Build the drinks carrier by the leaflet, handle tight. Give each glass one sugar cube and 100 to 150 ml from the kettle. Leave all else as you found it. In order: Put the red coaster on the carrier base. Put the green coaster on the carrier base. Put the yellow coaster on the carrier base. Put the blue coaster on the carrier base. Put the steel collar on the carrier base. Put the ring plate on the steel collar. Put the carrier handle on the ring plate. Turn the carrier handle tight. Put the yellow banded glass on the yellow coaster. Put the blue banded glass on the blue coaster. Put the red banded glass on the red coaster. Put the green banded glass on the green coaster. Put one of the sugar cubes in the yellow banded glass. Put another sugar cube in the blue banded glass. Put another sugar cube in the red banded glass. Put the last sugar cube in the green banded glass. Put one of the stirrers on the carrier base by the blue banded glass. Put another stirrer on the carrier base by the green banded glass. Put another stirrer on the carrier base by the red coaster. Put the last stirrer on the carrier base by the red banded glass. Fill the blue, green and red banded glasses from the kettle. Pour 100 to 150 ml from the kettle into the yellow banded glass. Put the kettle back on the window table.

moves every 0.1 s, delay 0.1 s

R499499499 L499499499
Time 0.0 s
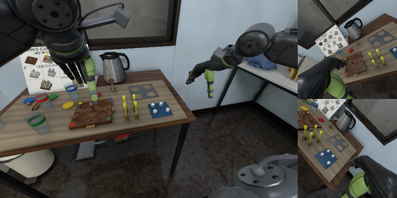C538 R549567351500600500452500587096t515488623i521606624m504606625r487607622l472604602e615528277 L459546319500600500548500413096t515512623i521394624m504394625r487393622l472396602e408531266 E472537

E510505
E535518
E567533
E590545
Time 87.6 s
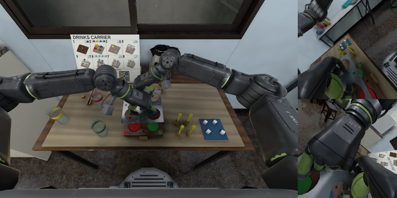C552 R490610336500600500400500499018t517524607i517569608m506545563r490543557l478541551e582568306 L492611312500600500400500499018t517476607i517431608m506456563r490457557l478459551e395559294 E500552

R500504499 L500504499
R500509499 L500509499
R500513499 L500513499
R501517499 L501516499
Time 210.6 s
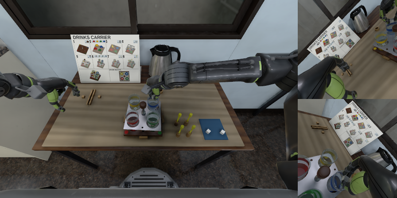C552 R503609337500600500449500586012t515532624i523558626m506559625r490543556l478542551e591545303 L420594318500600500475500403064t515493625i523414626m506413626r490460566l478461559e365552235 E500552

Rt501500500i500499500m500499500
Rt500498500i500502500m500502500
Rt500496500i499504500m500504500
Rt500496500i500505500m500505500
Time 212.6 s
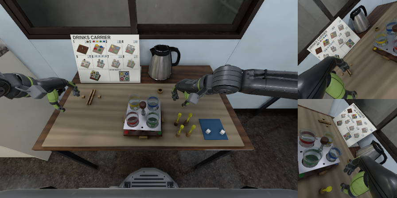C552 R535605326499600501439499580030t515524624i523569626m506569626r490540566l479539559e618543280 L420594318500600500475500403064t515493625i523414626m506413626r490460566l478461559e365551235 E500552

R550513481499495499500
R550513481500495499500
R550513482500495500500
R550513482500495500500
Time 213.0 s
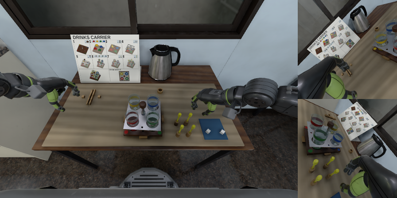C552 R557611318500600501434499575030t515524624i523569626m506569626r490540566l479539559e630549256 L420593318500600500475500403064t515493625i523414626m506413626r490460566l478461559e365552235 E500552

R550513481500494499500
R547513482499494499500
R543515484499495500500
R536518488500496500500
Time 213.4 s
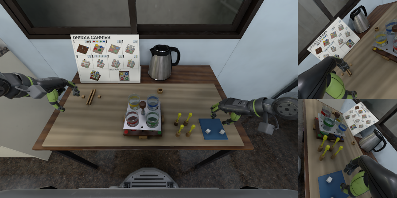C552 R578617311499600500428499569030t515524624i523569626m506569626r490540566l479539559e633554233 L420593318500600500475500403064t515493625i523414626m506413626r490460566l478461559e365552235 E500552

R528521491500497499500e498504485
R518522494500498499500e499504494
R509520497
R503517499
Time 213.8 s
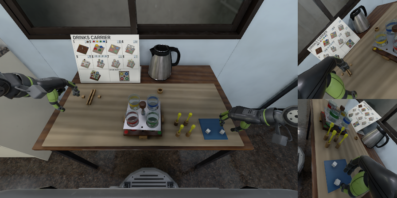C552 R589627307499600500426499567030t515524624i523569626m506569626r490540566l479539559e633556226 L420593318500600500475500403064t515493625i523414626m506413626r490460566l478461559e365552235 E500552

R500511500
R500506500
hold
hold
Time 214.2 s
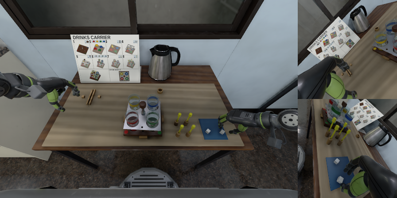C552 R589631307500600500426499567030t515524624i523569626m506569626r490540566l479539559e633555227 L420593318500600500475500403064t515493625i523414626m506413626r490460566l478461559e365552235 E500552

hold
hold
R499499500
R498499501
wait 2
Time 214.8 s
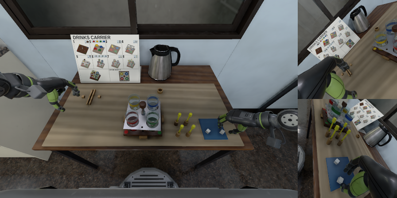C552 R589631307500600500426499567030t515524624i523569626m506569626r490540566l479539559e633555228 L420593318500600500475500403064t515493625i523414626m506413626r490460566l478461559e365552235 E500552

hold
R500502500
R500505500
R500509500
R499512500
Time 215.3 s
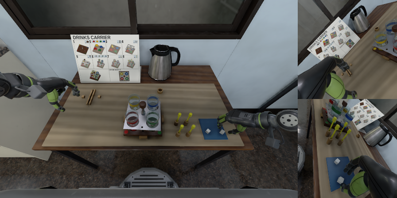C552 R589632307500600500426500567030t515524624i523569626m506569626r490540566l479539559e633555229 L420593318500600500475500403064t515493625i523414626m506413626r490460566l478461559e365552235 E500552

R499512499
R500510499
R500506500
R500503500
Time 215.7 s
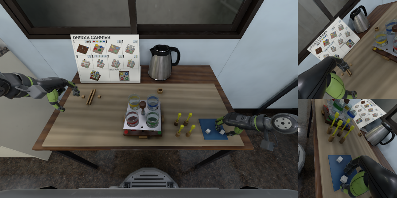C552 R588637307500600500426499567030t515524624i523569626m506569626r490540566l479539559e633555231 L420593318500600500475500403064t515493625i523414626m506413626r490460566l478461559e365552235 E500552

R500501500
hold
hold
Rt500506500i500494500m500494500
hold
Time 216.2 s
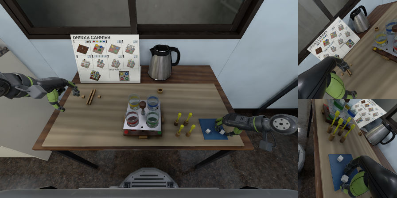C552 R589638307500600500426499567030t515524624i523569626m506569626r490540566l479539559e633555232 L420593318500600500475500403064t515493625i523414626m506413626r490460566l478461559e365552235 E500552

Ri500494500m500494500
Rt500505500i500494500m500494500
Ri500494500m500494500
Rt500505500i500494500m500495500
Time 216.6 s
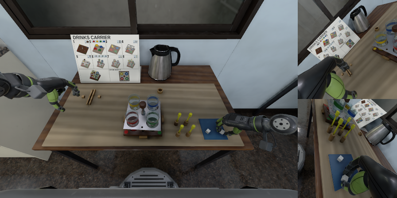C552 R589638307500600500426499567015t515531625i523561626m506561626r490540566l479539559e633555232 L420593318500600500475500403064t515493625i523414626m506413626r490460566l478461559e365552235 E500552

Rt500503499i500498499m500498499
Rt500509497i499496498m500497498r500500498l500500499
Rt501515495i499494497m500494496r500500497l500500497
Rt501515495l501500497
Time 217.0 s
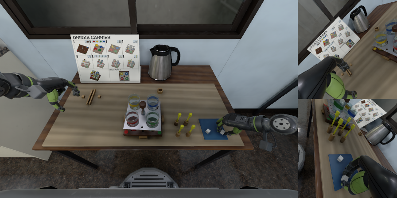C552 R589638307500600500426499567012t515532624i523559626m506559626r490540565l479539559e633555232 L420593318500600500475500403064t515493625i523414626m506413626r490460566l478461559e365552235 E500552

Ri499492498m499493497r500500497
Rr500500497l501501498
Rl500500498
Ri498492497r500500497l500500498
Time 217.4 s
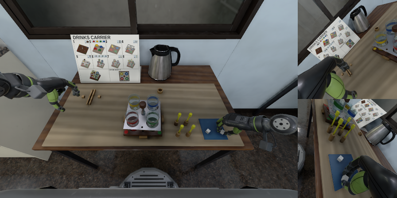C552 R589638307500600500426499567011t515533624i524559626m506559625r490540561l479540555e633555232 L420593318500600500475500403064t515493625i523414626m506413626r490460566l478461559e365552235 E500552

Rl500500498
R500498500r500501497l500501498
R500495500
R500489500
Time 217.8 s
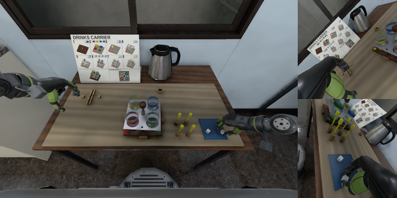C552 R589638307500600500426499567011t515533624i523559626m506559625r490540558l479540553e633555231 L420593318500600500475500403064t515493625i523414626m506413626r490460566l478461559e365552235 E500552

R499482500r499501499l500501498
R500476500
R500471500
R498468501r500501499
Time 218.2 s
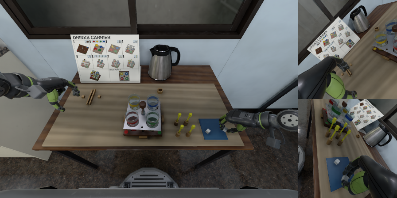C552 R589630307500600501426499567011t515533624i523559626m506559625r490541557l478542551e633555228 L420593318500600500475500403064t515493625i523414626m506413626r490460566l478461559e365552235 E500552

R493468501
R486472503
R477477504
R467482506
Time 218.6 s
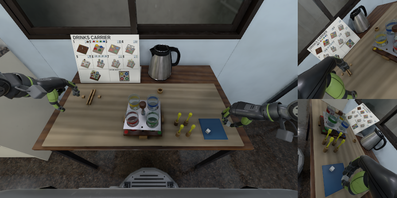C552 R584617308500600501426499567011t515533624i523559626m506559625r490542556l478542551e633555225 L420593318500600500475500403064t515493625i523414626m506413626r490460566l478461559e365552235 E500552

R458487508500501500500
R452490509
R450491508
R449491508
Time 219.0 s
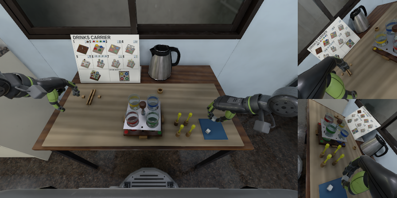C552 R566611311500600500426500567011t515533624i523559626m506559625r490542556l478542551e633553237 L420593318500600500475500403064t515493625i523414626m506413626r490460566l478461559e365552235 E500552

R449491507500501501500e490490551
R449491506
R449491505
R449492504500501500500
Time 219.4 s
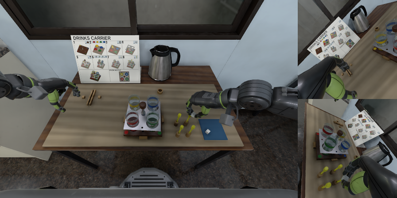C552 R543609313500600500426500568011t515533624i523559626m506559625r490542556l478542551e629550259 L420594318500600500475500403064t515493625i523414626m506413626r490460566l478461559e365552235 E500552

R449491504e469489555
R449491503500501501500
R450490502
R449490501
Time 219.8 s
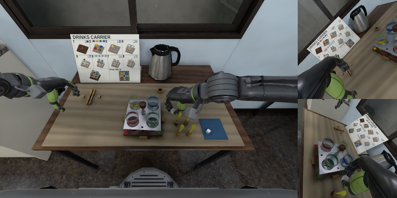C552 R521604315500600500427500568011t515533624i523559626m506559625r490542556l478542551e616545283 L420593318500600500475500403064t515493625i523414626m506413626r490460566l478461559e365552235 E500552

R449491500
R450491499501501500500e450493536
R450491499e449493531
R454494499500501501500e452493523
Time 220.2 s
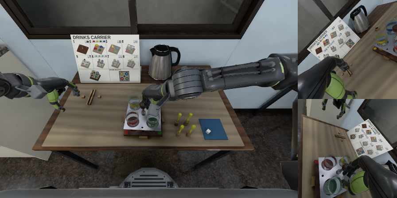C552 R498601315500600500428500569011t515533624i523559626m506559625r490542556l478542551e595543301 L420594318500600500475500403064t515493625i523414626m506413626r490460566l478461559e365552235 E500552

R460498498e457497517
R469502498e466502512
R478508498e476509509
R488514499e485512506
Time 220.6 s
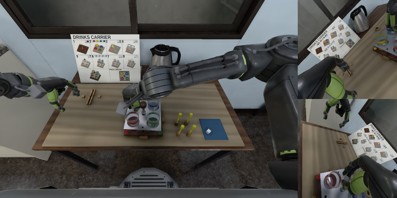C552 R482601314500600500428500570011t515533624i523559626m506559625r490542556l478542551e577541309 L420593318500600500475500403064t515493625i523414626m506413626r490460566l478461559e366551235 E500552

R495515500
R499513499
R501509498
R501504499
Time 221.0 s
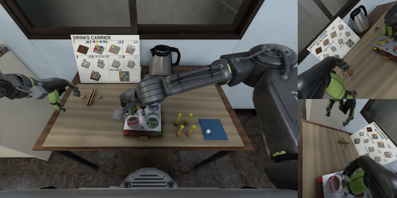C552 R479608314500600500428500570011t515533624i523559626m506559625r490542556l478542551e572547311 L420594318500600500475500403064t515493625i523414626m506413626r490460566l478461559e366552235 E500552

R501501499
hold
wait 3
R502499499
R503499498
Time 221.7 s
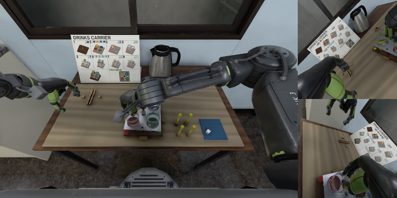C552 R479609314500600500428500570011t515533624i523559626m506559625r490542556l478542551e572548311 L420594318500600500475500403064t515493625i523414626m506413626r490460566l478461559e366552235 E500552

hold
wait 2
Rt500507498i499496499m500497499
Rt500499500i500499500m500499500
Rt500498500i500502500m500502500
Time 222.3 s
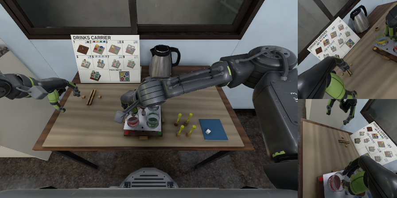C552 R479609314500600500428500570011t515533624i523559626m506559625r490542556l478542551e573548311 L420594318500600500475500403064t515493625i523414626m506413626r490460566l478461559e366552235 E500552

Rt500496500i500504500m500504500
Rt500497500i500505500m500505500
Rt500498500i500505500m500505500r500500501l500500501
Rr500500503l500499504
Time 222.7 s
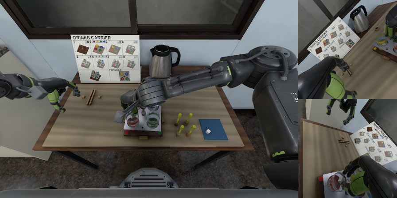C552 R479609314500600500428500570019t515529624i523563626m506563626r490542556l478542551e573548311 L420594318500600500475500403064t515493625i523414626m506413626r490460566l478461559e366552235 E500552

Ri500501500r500499503l500499503
R501497499r500498507l501498505
R501493499r500499505l500499503
R502488499r500500504l500500503
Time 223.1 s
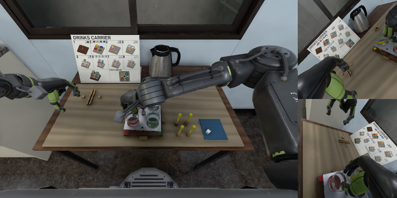C552 R479609314500600500428500570023t515528624i523566626m506566625r490541560l478540555e573548311 L420594318500600500475500403064t515493625i523414626m506413626r490460566l478461559e366552235 E500552

R505483499r500500502l500500502
R511481500t500496500i500504500m500504500r500500502
R519482502l501500501
R529488503500501500500r500500501l501500501e528490489
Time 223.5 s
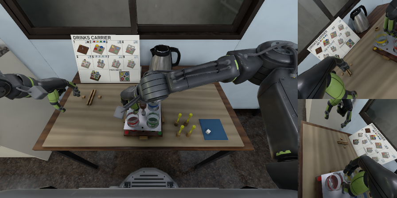C552 R482602314500600500428500570024t515527624i523566626m506566625r490540565l478540558e576544310 L420594318500600500475500403064t515493625i523414626m506413626r490460566l478461559e366552235 E500552

R539494503e538495484
R546500503500501500500e544500479
R550504503
R551507502500501500500
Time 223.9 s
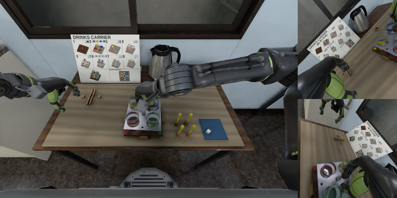C552 R497599316499600500429499571030t515524624i523569626m506570626r490540566l479540559e592541303 L420594318501600500475500403064t515493625i523414626m506413626r490460566l478461559e366552235 E500552

R551507500500502499500
R551507499
R550506497500501500500e540505456
R550506495500501500500e537505452
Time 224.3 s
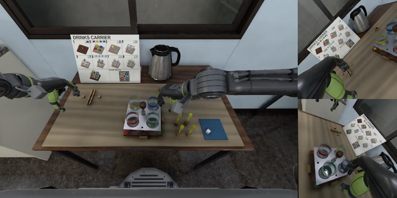C552 R519602317500600500431500572030t515524624i523569626m506570626r490540566l479540559e612545288 L420594318500600500475500403064t515493625i523414626m506413626r490460566l478461559e365552235 E500552

R551506493e533506448
R551507492500501499500
R550507490
R549507489499501500500
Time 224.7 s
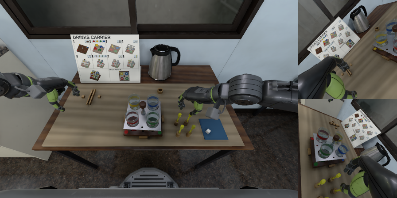C552 R541605315500600501432499573031t515524624i523569626m506570626r490540566l479540559e627548265 L420593318500600500475500403064t515493625i523414626m506413626r490460566l478461559e365552235 E500552

R549507488499502500500
R544510488
R538513489
R529517492
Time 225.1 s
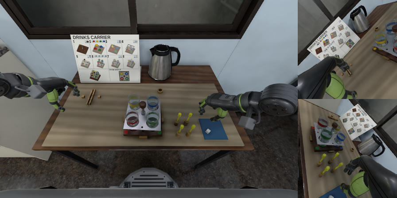C552 R562609310499600500433499574031t515524624i523569626m506570626r490540566l479540559e633552241 L420593318500600500475500403064t515493625i523414626m506413626r490460566l478461559e365552235 E500552

R521523494
R512527497
R505529499
R501528501
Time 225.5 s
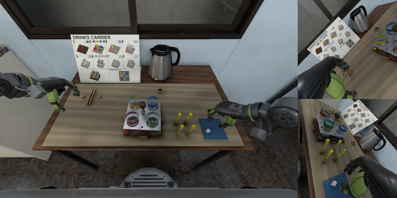C552 R571619308499600500433500574031t515524624i523569626m506570626r490540566l479540559e633554233 L420593318500600500475500403064t515493625i523414626m506413626r490460566l478461559e365552235 E500552

R500524500500501500500
R500517500
R500510500
R500506500
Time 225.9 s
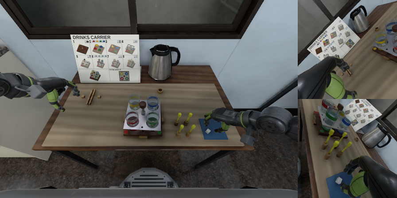C552 R572629308499600500434500575031t515524624i523569626m506570626r490540566l479540559e633554236 L420593318500600500475500403064t515493625i523414626m506413626r490460566l478461559e365552235 E500552

hold
hold
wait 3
R499499501
hold
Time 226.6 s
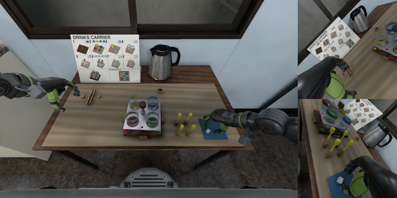C552 R572631308499600500434500575031t515524624i523569626m506570626r490540566l479540559e633554237 L420593318500600500475500403064t515493625i523414626m506413626r490460566l478461559e365552235 E500552

hold
hold
R500502499
R499505499
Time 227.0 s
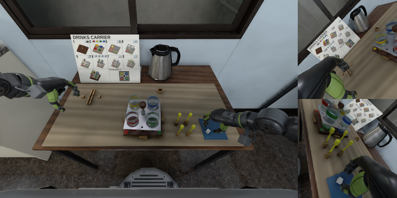C552 R571631308499600500434500575031t515524624i523569626m506570626r490540566l479540559e633554237 L420593318500600500475500403064t515493625i523414626m506413626r490460566l478461559e365552235 E500552

R499509499500501500500
R500512499
R500512499
R500510499
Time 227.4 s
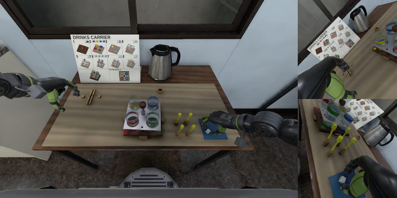C552 R571636308500600500434500576031t515524624i523569626m506570626r490540566l479540559e633554239 L420593318500600500475500403064t515493625i523414626m506413626r490460566l478461559e365552235 E500552

R500507500
R500503500
R500501500
hold
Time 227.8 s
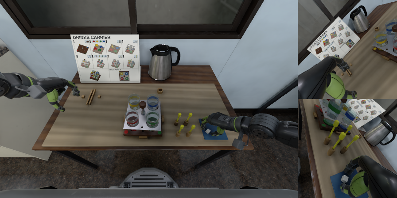C552 R571638308499600500434500576031t515524624i523569626m506570626r490540566l479540559e633555241 L420593318500600500475500403064t515493625i523414626m506413626r490460566l478461559e365552235 E500552

Rt500505500i500493500m500495500
hold
Rt500505500i500493499m500495500
Rt500504500i500493499m500494500
Rt500504500i500494500m500495500
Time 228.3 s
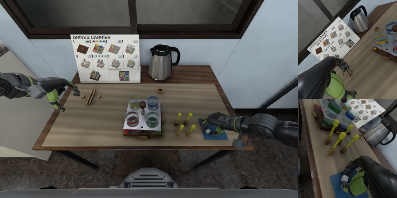C552 R571638308499600500434500576020t515529624i523563626m506565626r490540566l479540559e633555241 L420593318500600500475500403064t515493625i523414626m506413626r490460566l478461559e365552235 E500552

Rt500504500m500494500
Rt500501499i500499499m500499499
Rt501507498i499497498m500497498r500500499l500500499
Rt502513496i499495497m500496497r500500497l500500497
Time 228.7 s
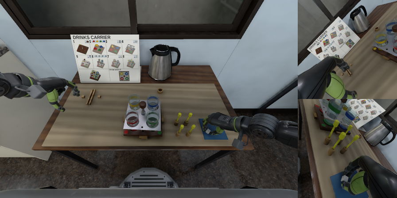C552 R571638308499600500434500576014t515530625i524559626m506560626r490540566l479540559e633555241 L420593318500600500475500403064t515493625i523414626m506413626r490460566l478461559e365552235 E500552

Rt502514496i499494498m500495498
Ri499493498m500494498r500500497
Rt501512496r500500497l501501498
Rl501501498
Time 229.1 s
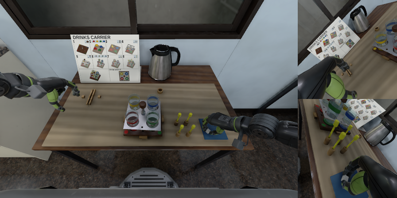C552 R571638308499600500434500576012t515533624i523559625m506560625r490540563l479540556e633555241 L420593318500600500475500403064t515493625i523414626m506413626r490460566l478461559e365552235 E500552

Rr500500497l500501498
hold
R500498500r500501497l500500498
R500495500
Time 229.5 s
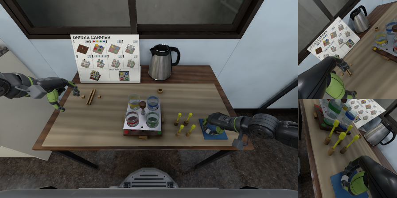C552 R571638308499600500434500576012t515532624i523558625m506559625r490540559l479541554e633555241 L420593318500600500475500403064t515493625i523414626m506413626r490460566l478461559e365552235 E500552

R500490500r500501498l500501498
R500484500
R500477500r499501499
R500472499
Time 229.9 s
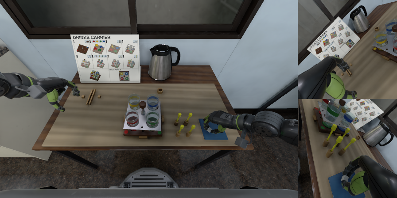C552 R571633308499600500435500576012t515532624i523558625m506559625r490541557l478542552e633554239 L420593318500600500475500403064t515493625i523414626m506413626r490460566l478461559e365552235 E500552

R498470500
R495469501500498500500r500501499
R489471501500496500500
R480475502500493500500
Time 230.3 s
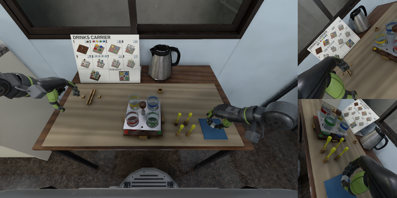C552 R570620308500600501433499574012t515532624i523558625m506559625r490542556l478542551e633553234 L420593318500600500475500403064t515493625i523414626m506413626r490460566l478461559e365552235 E500552

R470480504500489500500
R461484505500486500500e498495539
R454487505500484500500e493491549 Le500498500
R451489505500482500500e488490554
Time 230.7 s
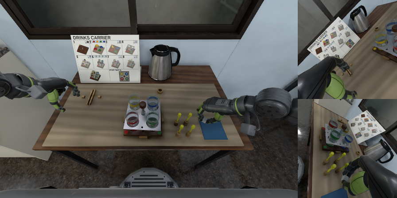C552 R555612309500600501421499561011t515532624i523558625m506559625r490543556l478542551e633553245 L420594318500600500475500403064t515493625i523414626m506413626r490460566l478461559e365552235 E500552

R449489505500481500500e482489557
R449489505500482501500
R449489505500482501500
R449489504500481501500
